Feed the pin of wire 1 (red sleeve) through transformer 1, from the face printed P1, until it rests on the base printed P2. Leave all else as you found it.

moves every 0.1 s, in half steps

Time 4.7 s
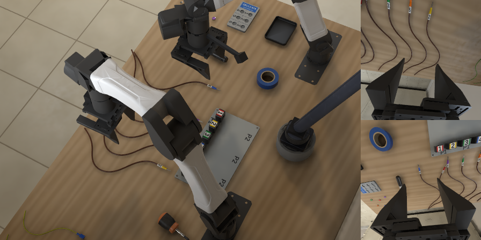C560 R506834481500600499450499413075 L448839438500600500450500413075

R500500500500500500485
R492512493500510500500
R479532479500524500474
R470550471500536500500
R466558467500542500485
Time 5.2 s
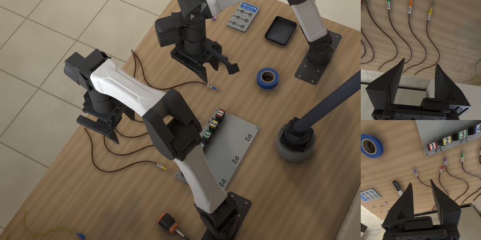C560 R503840477500600499437499422033 L448839438500600500450500413075

R465558465498544501500
R465556465497542499494
R466554468499534498500
R470552471500524500500
R479538479500514500500
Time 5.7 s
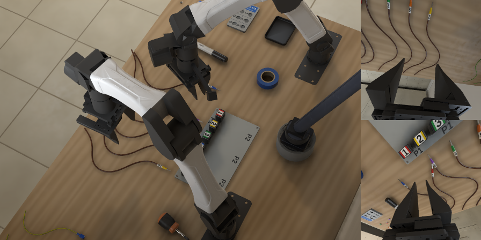C560 R495853469499600499418499442023 L448839438500600500450500413075

hold
hold
R499502498
R499502498500500500496
R483510502
R457524510499502503494
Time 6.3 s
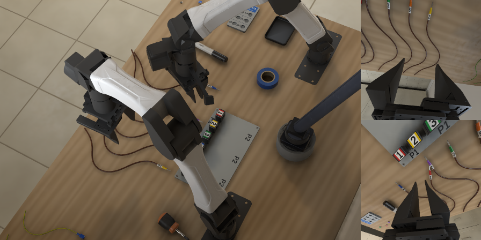C560 R493855469500600499417499444019 L448839438500600500450500413075

R448538513
R453546514
R469542510
R485532506
R495520503
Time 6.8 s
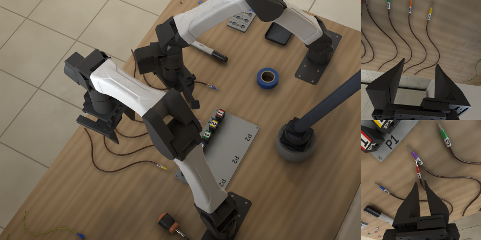C560 R484864471499600499417498444017 L448839438500600500450500413075

hold
hold
R500506500499500498482
hold
hold
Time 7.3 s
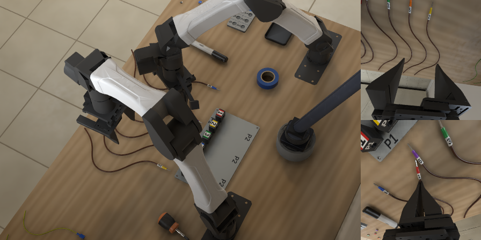C560 R485864472499600498417498445002 L448839438500600500450500413075

hold
R499502498501496502500
R506488494501484502500
R513476491501472502500
R515474490501466502500
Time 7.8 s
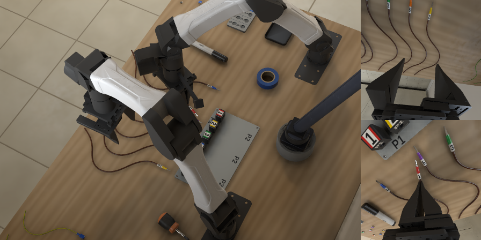C560 R486863470499600498422498438002 L448839438500600500450500413075

R516482491501462502500
R516492496501462502500
R516496496501462502500
R520498496501462502500
R524500494501464502500
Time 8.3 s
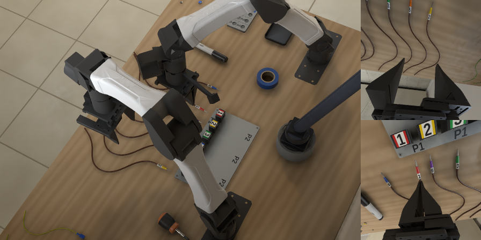C560 R490860469498600498447497415002 L448839438500600500450500413075

R523502492501476502500
R518502490501488502500
hold
R504500498500498500500
hold
hold
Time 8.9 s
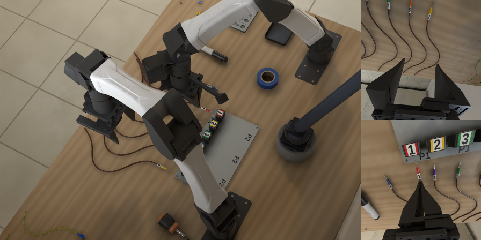C560 R493861467498600498454497411002 L448839438500600500450500413075

R504498500
R510500497500502500500
R513500495500504500500
R513500495
R512500493
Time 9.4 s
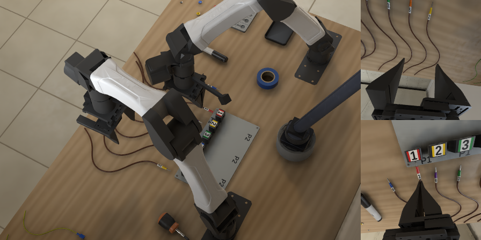C560 R496861466498600498453497412002 L448839438500600500450500413075

R512500493
R512500493
R512500493
R514500492
R514498492
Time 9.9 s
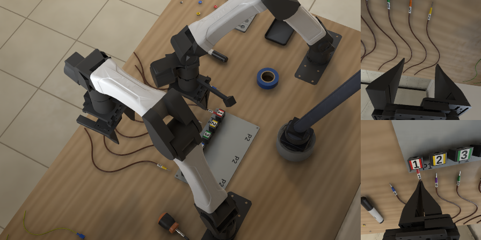C560 R499861465498600498453497412002 L448839438500600500450500413075

R509498495
R504500498
hold
hold
hold
R503498496
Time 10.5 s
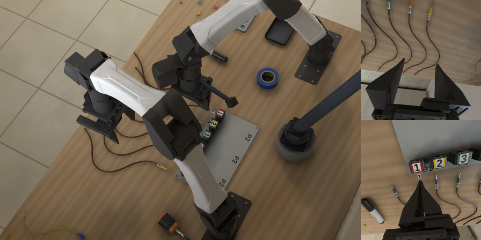C560 R500861464498600498453497412002 L448839438500600500450500413075

R507496492
R511498491
R513500491
R518500490
R519498489
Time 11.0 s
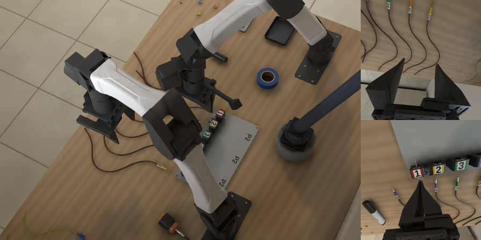C560 R503861462498600498453497412002 L448839438500600500450500413075

R519498489
R518498490
R512500493
hold
hold
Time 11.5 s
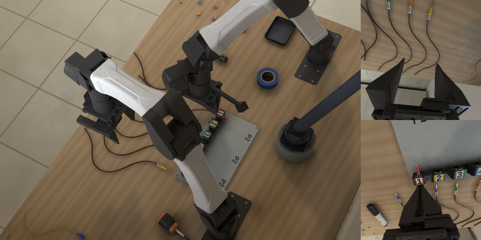C560 R506860460498600498453497412002 L448839438500600500450500413075

hold
R500500500501502502523
hold
hold
hold
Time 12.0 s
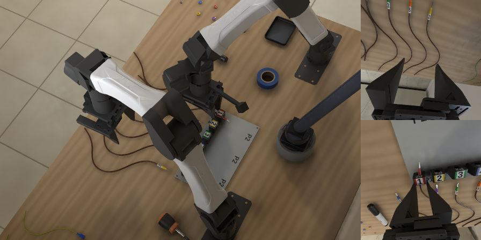C560 R506861460497600498452497412025 L448839438500600500450500413075

R498488501
R495470503
R499462498501500502500
R511464491504502507500
R524476485508508514500
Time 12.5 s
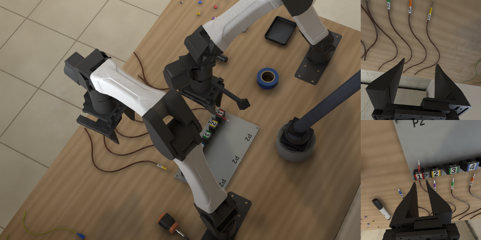C560 R506855460496600499452497412025 L448839438500600500450500413075

R533490477511510517500
R538502474512510518500
R538512474511510517500
R531520478509510513500
R517528486
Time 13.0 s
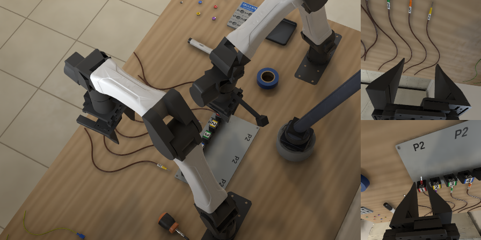C560 R515856454483598509445498417025 L448839438500600500450500413075

R508530493502504504500
R504526498501502502500
R500518500
R498510501
hold
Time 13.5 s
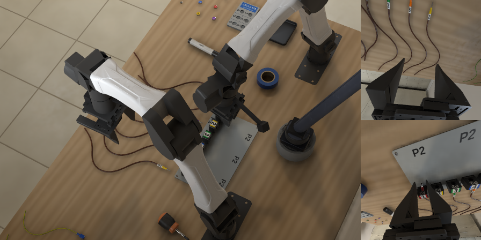C560 R515861454482598510444498417025 L448839438500600500450500413075

R500502500
hold
R498502501500500500475
hold
R500502500
hold
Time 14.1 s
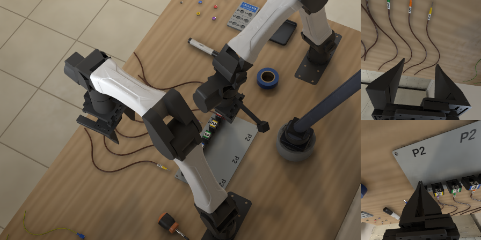C560 R515861454482598510444498417001 L448839438500600500450500413075

R506500494500502500500
R517498486500506500500
R524496478501510502500
R528496473501514502500
R526498469502516504500
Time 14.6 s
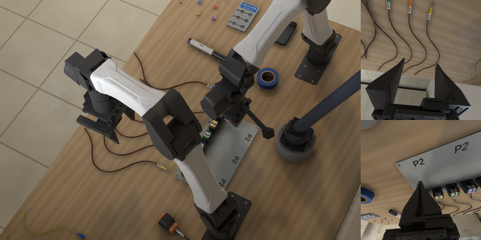C560 R520860450482598512438498421001 L448839438500600500450500413075

R524498469505520504500
R523500467507524508500
R524502464507526508500
R521504468506522506500
R518508470505518504500
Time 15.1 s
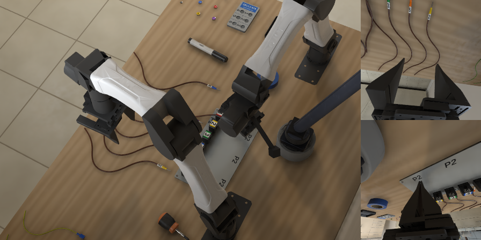C560 R525860443480596519426498433001 L448839438500600500450500413075

R513512479504512503500
hold
hold
hold
R499500498501500502529
hold
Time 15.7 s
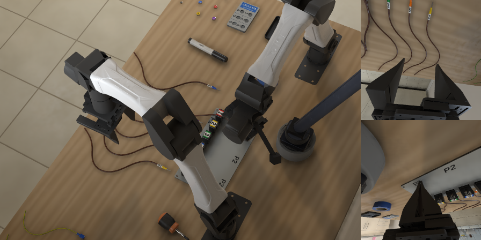C560 R527862440479595522423498436001 L448839438500600500450500413075

hold
hold
R499498498498500501508
R498480501
R497462504499498498506
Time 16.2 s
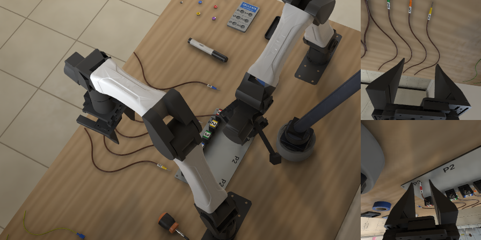C560 R526861440479595522423497436038 L448839438500600500450500413075

R491452509494492494500
R486450512490488490505
R480452518483484486500
R478456519481480483506
R478458522481478483500
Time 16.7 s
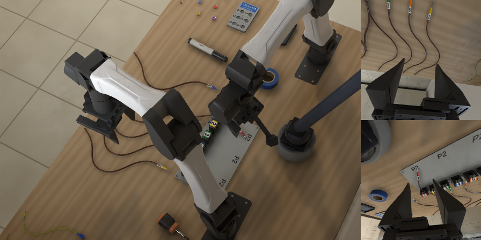C560 R523850443486598511430498429055 L448839438500600500450500413075

R479460521481480483500
R485472515487486489500
hold
R498494501
hold
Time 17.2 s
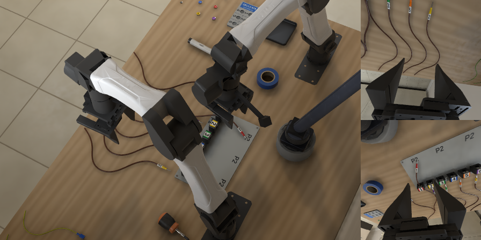C560 R520844446493600502436496423055 L448839438500600500450500414075

hold
hold
hold
hold
hold
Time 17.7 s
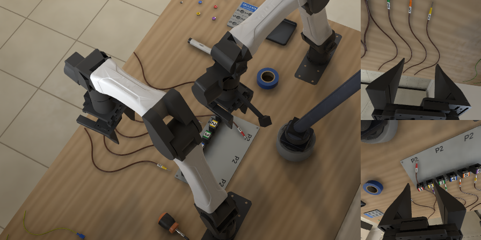C560 R520844446492600501436496423055 L448839438500600500450500413075

hold
hold
hold
hold
hold
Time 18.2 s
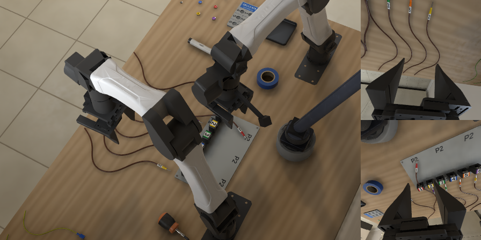C560 R520844446492600501436496423055 L448839438500600500450500413075

done
